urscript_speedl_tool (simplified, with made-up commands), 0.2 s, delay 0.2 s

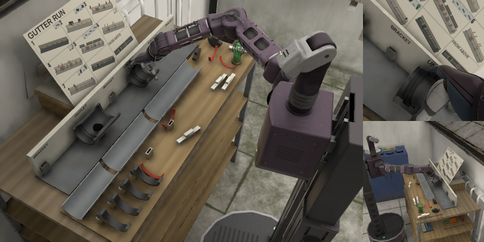R -135 1032 1144, 2 100 -1, -87 2 49, 81, tips 13 -20 98, 18 100 98, 3 98 100, -11 100 96, -23 96 80. Base. Camera 1116, 1 75 66, 100 -2 0

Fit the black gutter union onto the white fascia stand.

speedl(in_tool([0.039, -0.028, -0.119, -0.05, 0.02, 0.03]), a=5)
rq_move(0)
set_thumb([0.000, 0.000, 0.000])
set_index([0.000, 0.000, 0.000])
set_middle([-0.001, 0.009, -0.007])
set_ring([0.000, 0.000, 0.000])
set_little([0.000, 0.003, -0.005])
set_base([0.000, 0.000, 0.00])
